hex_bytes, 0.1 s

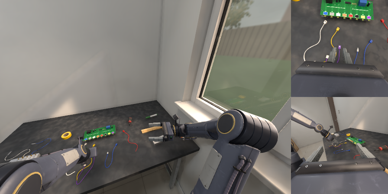R 31 442 415, -100 7 3, 4 12 99, 110. L -334 586 370, -17 82 55, 95 -1 30, 21. Camera 648, 0 46 89, 100 0 0

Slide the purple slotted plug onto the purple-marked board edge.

8008007FF800800800000800801800800800800CEA
